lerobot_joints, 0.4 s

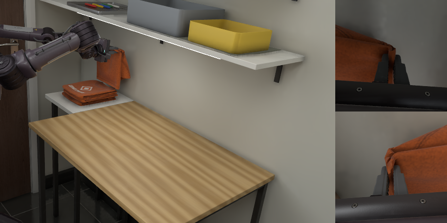R joints -52 141 45 96 -24 -47 53, 750 -254 271, 98 -19 -12, -11 5 -99, 8. L joints 100 5 -106 55 -9 -23 22, 815 -106 271, 91 -40 -12, 11 -5 99, 8. Torso joints 597. Base. Camera -885 -1226 722, 86 34 -37, 40 -91 10
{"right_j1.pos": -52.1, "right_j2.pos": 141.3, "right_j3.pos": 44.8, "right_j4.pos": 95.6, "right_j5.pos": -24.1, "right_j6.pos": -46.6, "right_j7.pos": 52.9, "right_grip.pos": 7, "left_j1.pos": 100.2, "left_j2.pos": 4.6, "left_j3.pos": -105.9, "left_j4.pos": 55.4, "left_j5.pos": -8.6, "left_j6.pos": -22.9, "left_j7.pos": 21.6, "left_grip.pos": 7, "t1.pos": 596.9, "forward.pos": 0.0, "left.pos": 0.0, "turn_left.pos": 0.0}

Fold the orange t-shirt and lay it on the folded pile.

{"right_j1.pos": -51.9, "right_j2.pos": 140.2, "right_j3.pos": 46.5, "right_j4.pos": 98.4, "right_j5.pos": -27.9, "right_j6.pos": -47.0, "right_j7.pos": 54.9, "right_grip.pos": 5, "left_j1.pos": 101.9, "left_j2.pos": 7.1, "left_j3.pos": -106.8, "left_j4.pos": 60.6, "left_j5.pos": -11.1, "left_j6.pos": -24.4, "left_j7.pos": 23.8, "left_grip.pos": 7, "t1.pos": 596.1, "forward.pos": 0.0, "left.pos": 0.0, "turn_left.pos": 0.0}
